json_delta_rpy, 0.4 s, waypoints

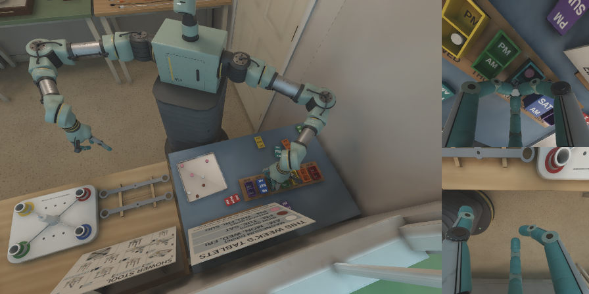R 443 -365 99, 0 0 -100, 1 -100 0, 62, tips 0 -85 146, 13 8 147, -14 8 147. L 378 494 38, 0 0 -100, 98 21 0, 11, tips 0 14 131, 12 -6 131, -12 -7 131. Base. Camera 759 252 959, -47 -4 -88, -22 97 7

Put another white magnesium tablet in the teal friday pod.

{"right": {"position": {"x": -0.2, "y": -0.1, "z": 0.1}, "grip": 0.43, "thumb": {"thumb_x": 0.0, "thumb_y": 0.7, "thumb_z": 0.1}, "index": {"index_x": -0.2, "index_y": -0.2, "index_z": -0.1}, "middle": {"middle_x": 0.1, "middle_y": -0.1, "middle_z": 0.0}}, "left": {"position": {"x": 0.0, "y": 0.1, "z": -0.5}, "rotation": {"roll": 0.0, "pitch": -0.1, "yaw": 0.0}, "grip": 0.07, "thumb": {"thumb_x": 0.0, "thumb_y": 1.6, "thumb_z": 0.0}, "index": {"index_x": 0.1, "index_y": -0.4, "index_z": 0.0}, "middle": {"middle_x": 0.0, "middle_y": -0.5, "middle_z": 0.0}}, "base": {"forward": 0.1, "left": 0.0, "turn_left": 0.0}}
